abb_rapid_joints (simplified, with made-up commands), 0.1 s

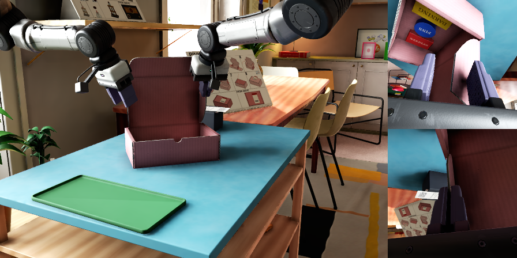R joints -1 51 -38 120 26 -55 22, 369 -251 184, 44 24 -86, -48 88 0, 2. L joints 40 15 -106 116 10 -83 75, 242 -56 172, 35 -25 -90, 59 81 1, 45. Torso joints 553. Base. Camera -698 -441 341, 95 20 -25, 20 -98 0
T_ROB_R: MoveAbsJ [-1.3,51.3,-37.9,120.2,26.1,-54.9,22.5], v10, fine, tool0;
T_ROB_R: g_MoveTo 2.2;
T_ROB_L: MoveAbsJ [39.8,14.6,-106.3,115.8,9.6,-82.8,74.6], v10, fine, tool0;
T_ROB_L: g_MoveTo 45.1;
Set_torso [552.7];
Set_base [0.0,0.0,0.0];

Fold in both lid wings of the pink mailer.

T_ROB_R: MoveAbsJ [-7.4,50.9,-35.1,120.3,19.5,-47.8,26.1], v300, fine, tool0;
T_ROB_R: g_MoveTo 0.0;
T_ROB_L: MoveAbsJ [45.7,15.8,-111.5,116.1,14.7,-71.4,62.1], v300, fine, tool0;
T_ROB_L: g_MoveTo 45.0;
